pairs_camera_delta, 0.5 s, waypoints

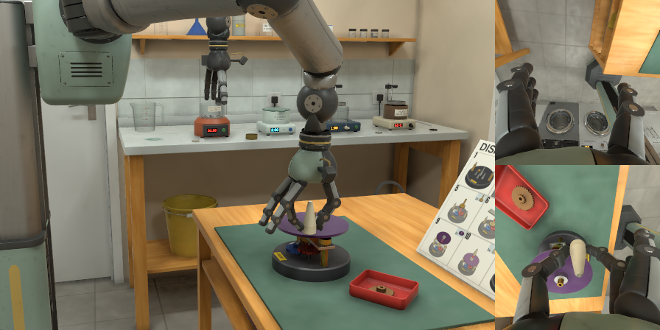R 121 111 1013, -3 98 21, -96 3 -28, 21, tips 0 -19 145, 23 88 140, 0 19 146, -23 87 140. L -92 -215 1663, -1 98 22, 28 21 -94, 126, tips 0 76 145, 23 -74 147, 0 -74 147, -23 -74 147. Base. Camera 1320, 1 -98 -22

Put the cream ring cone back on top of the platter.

R: position x=+19 y=-60 z=+67 rotation rx=-1.8 ry=-1.1 rz=+5.1 grip=-14 thumb thumb_x=+0 thumb_y=+11 thumb_z=-4 index index_x=+0 index_y=-3 index_z=+2 middle middle_x=+0 middle_y=-16 middle_z=-6 ring ring_x=+0 ring_y=-9 ring_z=+4 | L: position x=+0 y=+0 z=+1 | base forward=+0 left=+0 turn_left=+0.0
